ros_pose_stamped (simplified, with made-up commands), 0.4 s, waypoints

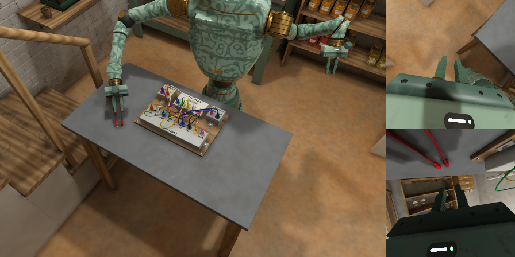R 527 -395 80, 76 45 -47, -51 86 -1, 24. L 59 533 240, 48 18 -86, 34 -94 0, 20. Base. Camera 1250 276 1195, -54 -20 -81, -35 94 0
right_pose: {position: {x: 0.5274, y: -0.3948, z: 0.0796}, orientation: {x: -0.228, y: 0.827, z: 0.133, w: 0.497}}
right_gripper: {position: 0.0238}
left_pose: {position: {x: 0.0589, y: 0.5326, z: 0.2396}, orientation: {x: -0.949, y: -0.168, z: -0.263, w: 0.046}}
left_gripper: {position: 0.0198}
base: {forward: 0.0000, left: 0.0000, turn_left: 0.000}

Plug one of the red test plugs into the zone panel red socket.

right_pose: {position: {x: 0.5148, y: -0.4054, z: 0.0524}, orientation: {x: -0.246, y: 0.851, z: 0.129, w: 0.446}}
left_pose: {position: {x: 0.0588, y: 0.5327, z: 0.2395}, orientation: {x: -0.949, y: -0.168, z: -0.263, w: 0.046}}
base: {forward: 0.0000, left: 0.0001, turn_left: 0.000}
